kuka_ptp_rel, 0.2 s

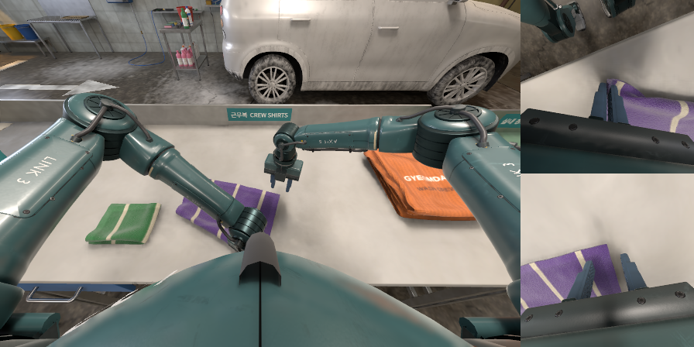R joints 86 18 -110 79 -90 68 -99, 500 -71 892, 0 0 -100, -32 -95 0, 42. L joints 89 8 -128 117 -110 57 81, 271 24 846, 0 0 -100, 57 82 0, 4. Torso joints 465. Base. Head 0 48. Camera 108 0 1391, 67 0 -74, 0 -100 0

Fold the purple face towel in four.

R: PTP_REL {A1 -1.78, A2 -3.66, A3 0.09, A4 -3.91, A5 -0.59, A6 -0.48, A7 -1.95}
L: PTP_REL {A1 0.12, A2 0.04, A3 0.07, A4 0.08, A5 0.14, A6 0.02, A7 -0.06}
L: GRIP(0.0)
SET_torso({t1 -0.9})
